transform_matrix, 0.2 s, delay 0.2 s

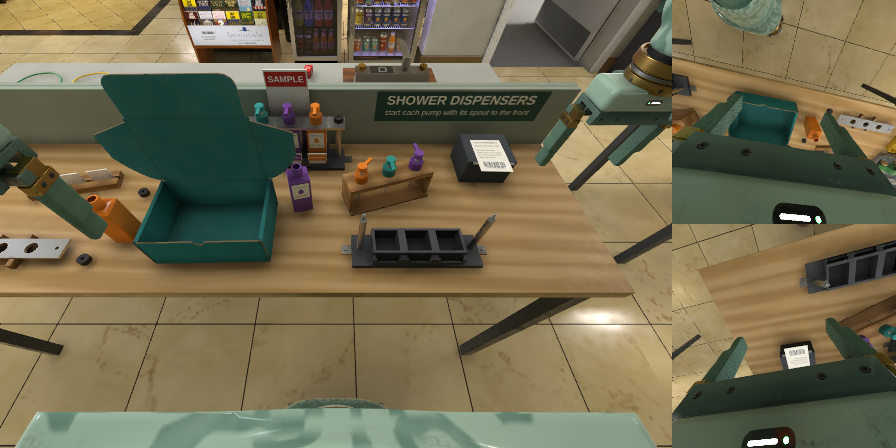R 486 -390 1047, 0 0 -100, -1 100 0, 110. L 307 312 1112, 0 0 -100, 0 100 0, 110. Base. Head 0 55. Camera 143 0 1350, 57 0 -82, 0 -100 0
right matrix: -1.000 -0.006 -0.001 0.486 -0.006 1.000 0.000 -0.390 0.001 0.000 -1.000 1.047; gripper: 0.110
left matrix: -1.000 0.000 -0.001 0.307 0.000 1.000 0.001 0.312 0.001 0.001 -1.000 1.112; gripper: 0.110
base: 0.000 0.000 0.000
head: 0.001 0.961

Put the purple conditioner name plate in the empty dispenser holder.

right matrix: -0.999 -0.044 0.009 0.451 -0.044 0.999 -0.002 -0.329 -0.009 -0.002 -1.000 1.013
left matrix: -1.000 -0.001 0.000 0.307 -0.001 1.000 0.001 0.312 0.000 0.001 -1.000 1.112
